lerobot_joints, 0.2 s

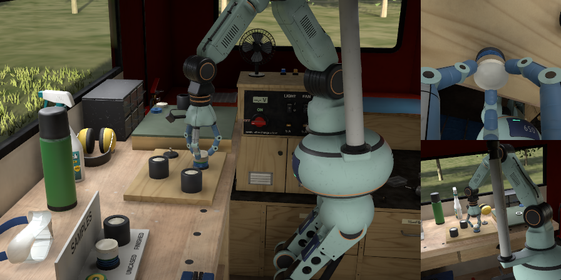R joints -36 22 108 -7 43 140, 364 272 71, 0 0 -100, -16 -99 0, 40, tips 0 -28 146, 25 14 146, -24 14 146. Torso joints 275. Base. Camera 184 1693 609, 10 -94 -33, -99 -11 0
{"j1.pos": -36.0, "j2.pos": 22.4, "j3.pos": 108.3, "j4.pos": -6.9, "j5.pos": 43.4, "j6.pos": 140.1, "grip.pos": 28, "thumb_x.pos": 0.0, "thumb_y.pos": -27.6, "thumb_z.pos": 145.7, "index_x.pos": 24.7, "index_y.pos": 14.0, "index_z.pos": 145.9, "middle_x.pos": -23.9, "middle_y.pos": 14.0, "middle_z.pos": 146.1, "t1.pos": 274.9, "forward.pos": 0.0, "left.pos": 0.0, "turn_left.pos": 0.0}

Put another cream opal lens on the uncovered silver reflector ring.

{"j1.pos": -36.0, "j2.pos": 22.4, "j3.pos": 108.4, "j4.pos": -6.9, "j5.pos": 43.3, "j6.pos": 140.1, "grip.pos": 32, "thumb_x.pos": 0.0, "thumb_y.pos": -31.0, "thumb_z.pos": 145.7, "index_x.pos": 27.9, "index_y.pos": 16.1, "index_z.pos": 145.9, "middle_x.pos": -27.1, "middle_y.pos": 16.1, "middle_z.pos": 146.0, "t1.pos": 274.8, "forward.pos": -0.1, "left.pos": 0.2, "turn_left.pos": 0.0}
